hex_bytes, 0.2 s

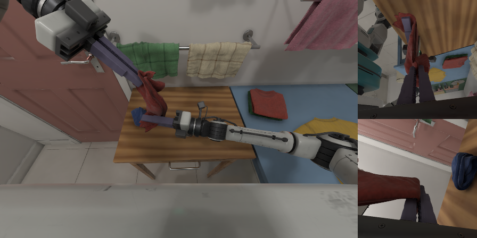R -123 370 249, -98 5 21, 8 98 17, 4. L -104 199 258, 66 73 -15, 22 0 98, 7. Base. Head 0 56. Camera 1327, 0 83 56, 100 0 0

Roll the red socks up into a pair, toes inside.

8087EB7F67F47FF9C2FFF800800800800800800F4F800800800800800
